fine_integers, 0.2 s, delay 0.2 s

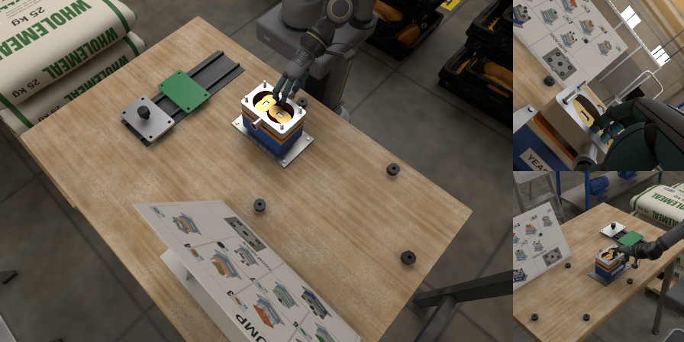R 409 243 958, 35 -3 -94, 94 -1 35, 34, tips 13 16 104, 22 62 105, 4 63 106. Base. Camera 825 564 1603, -30 -32 -90, -70 72 -2
40881,24274,95799,20354,19991,3298,3383,1272,1600,10424,2191,6222,10540,382,6265,10600,0,0,0

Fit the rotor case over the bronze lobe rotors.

40800,24211,95537,20393,20048,3184,1939,1702,4098,9723,1943,5375,10290,488,5124,10186,6,5,2
